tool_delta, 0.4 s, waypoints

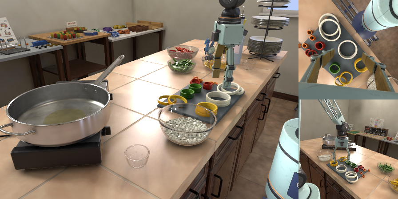R 322 365 985, 0 100 0, 9 0 -100, 119. Base. Camera 493, 0 43 90, 100 0 0

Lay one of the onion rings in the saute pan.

R501496572501501500505 B500500500
